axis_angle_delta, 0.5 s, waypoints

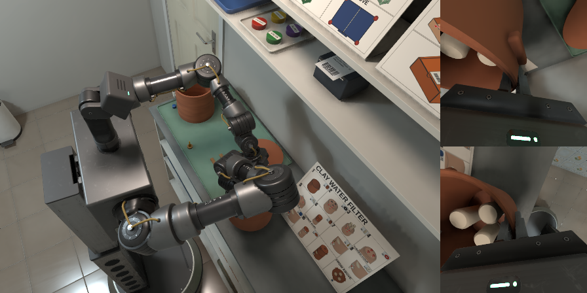R 420 -197 173, 15 -20 -97, -79 -62 1, 9. L 573 -84 173, 29 -39 -87, 79 61 -1, 10. Base. Camera 145 -629 1317, 22 54 -81, 93 -37 1

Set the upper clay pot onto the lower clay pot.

right position: -2.9 0.8 20.9; rotation: -0.06 -0.98 -0.17 1.1; gripper: 0.0
left position: -2.6 0.8 20.9; rotation: -0.36 -0.93 0.03 0.6; gripper: 0.0
base: 0.0 0.0 0.0
